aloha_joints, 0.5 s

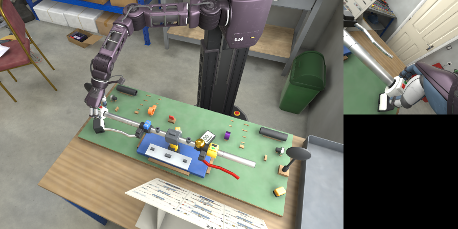R joints 76 102 -87 78 82 -42 11, 344 -663 1004, -3 -11 -99, 86 -51 3, 40, tips 13 10 105, 20 63 105, 5 63 105, -8 35 47, -18 35 43. Torso joints 704. Base. Camera 937 -409 1725, -59 4 -80, 13 99 -5
[1.330, 1.773, -1.527, 1.354, 1.425, -0.741, 0.192, 0.50, 0.013, 0.010, 0.105, 0.020, 0.063, 0.105, 0.005, 0.063, 0.105, -0.008, 0.035, 0.047, -0.018, 0.035, 0.043, 0.704, 0.000, 0.000, 0.000]

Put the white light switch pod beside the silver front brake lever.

[1.325, 1.772, -1.519, 1.386, 1.393, -0.750, 0.237, 0.31, 0.015, 0.043, 0.096, 0.018, 0.047, 0.101, 0.005, 0.048, 0.100, -0.008, 0.035, 0.047, -0.018, 0.034, 0.043, 0.704, 0.000, 0.000, 0.000]
